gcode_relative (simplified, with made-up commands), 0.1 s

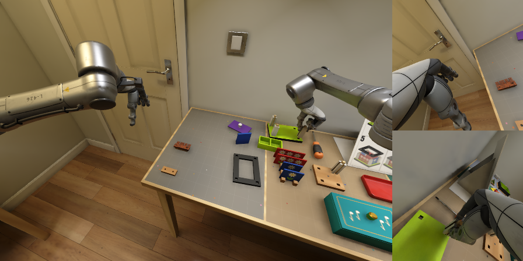R 746 -469 78, 0 0 -100, -15 -99 0, 7, tips 16 33 134, 17 64 136, 7 48 68, -11 46 60. L 604 241 238, 0 0 -100, -100 0 0, 104, tips 9 10 133, 25 -112 135, 7 -113 135, -11 -113 131. Camera 141 6 566, 75 5 -66, 7 -100 0

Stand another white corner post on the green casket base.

T1 G91 G1 X-0.6 Y-0.6 Z-1.2 A-0.5 B0.0 C-1.0 S0.0
